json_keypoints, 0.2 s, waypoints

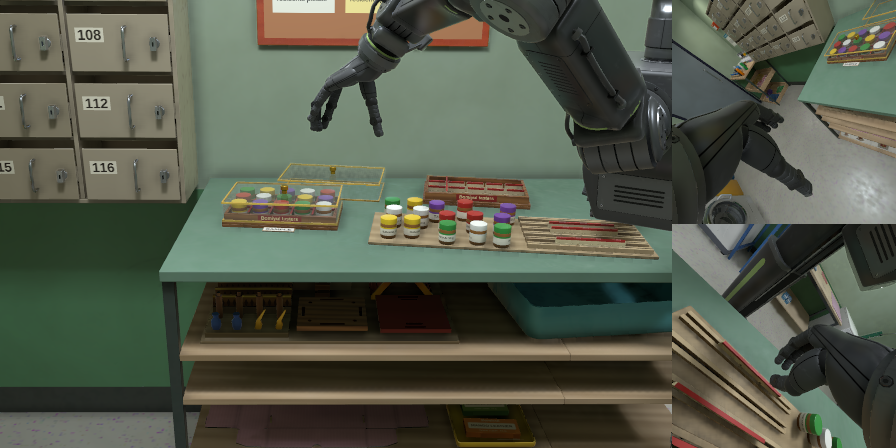R 172 -338 96, 21 9 -97, -40 92 0, 14, tips 13 26 104, 19 52 105, 5 53 105, -8 34 55, -18 33 50. L 462 236 349, 0 0 -100, -100 0 0, 81, tips 13 10 103, 18 -89 104, 3 -90 105, -11 -90 102, -24 -88 86. Base. Camera -62 1192 581, 47 -82 -34, -87 -50 1
{"right": {"points": [147.2, -349.3, 213.1, 178.7, -354.0, 96.2, 165.3, -322.8, 96.2], "thumb": [12.7, 25.8, 104.2], "index": [19.3, 52.1, 105.0], "middle": [5.1, 52.6, 105.5], "ring": [-8.0, 33.7, 55.2], "little": [-17.8, 32.8, 49.8]}, "left": {"points": [461.9, 236.0, 469.3, 411.4, 235.9, 349.4, 512.0, 235.9, 349.2], "thumb": [12.6, 10.3, 103.3], "index": [17.7, -89.0, 104.3], "middle": [3.4, -89.5, 105.2], "ring": [-10.6, -90.1, 102.1], "little": [-23.7, -87.9, 85.7]}, "base": [0.0, 0.0, 0.000]}

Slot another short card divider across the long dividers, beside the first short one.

{"right": {"points": [148.0, -348.4, 180.8, 179.0, -353.8, 63.7, 165.5, -322.6, 63.7], "thumb": [12.8, 25.7, 104.2], "index": [18.5, 51.8, 105.0], "ring": [-8.1, 33.0, 54.7], "little": [-17.4, 33.0, 49.2]}, "left": {"points": [462.5, 235.6, 469.2, 411.9, 235.6, 349.3, 512.5, 235.6, 349.1]}}
